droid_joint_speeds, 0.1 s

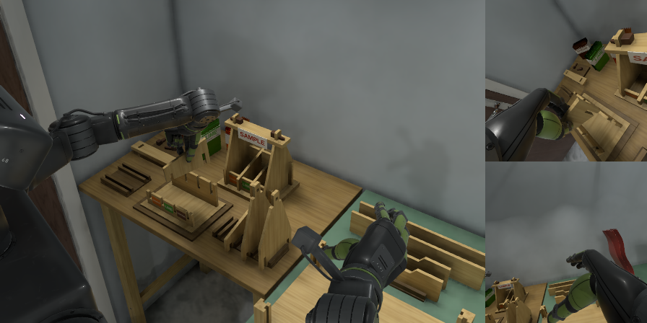R joints 24 58 1 129 -114 53 -117, 475 -209 446, 36 76 -55, 92 -18 35, 96, tips 15 -12 123, 21 106 124, 4 106 125, -13 107 122, -28 104 102. L joints 68 41 -64 69 37 -110 99, 550 419 200, -13 0 -99, -8 -100 2, 2, tips 14 -39 124, 24 -56 125, 6 -57 126, -10 -43 56, -22 -41 51. Torso joints 470. Base. Camera 5 -589 1027, 47 65 -60, 79 -61 -4

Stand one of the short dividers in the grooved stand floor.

[0.00, 0.00, 0.00, 0.00, 0.00, 0.00, 0.00, 0.00, 0.000, 0.000, 0.000, 0.000, 0.000, 0.000, 0.000, 0.000, 0.000, 0.000, 0.000, 0.000, 0.000, 0.000, 0.000, 0.03, -0.34, 0.03, -0.77, -0.10, -0.13, 0.34, 1.00, 0.000, 0.000, 0.000, 0.000, 0.000, 0.000, 0.000, 0.000, 0.000, 0.000, 0.000, 0.000, 0.000, 0.000, 0.000, 0.000, 0.000, 0.000, 0.00]
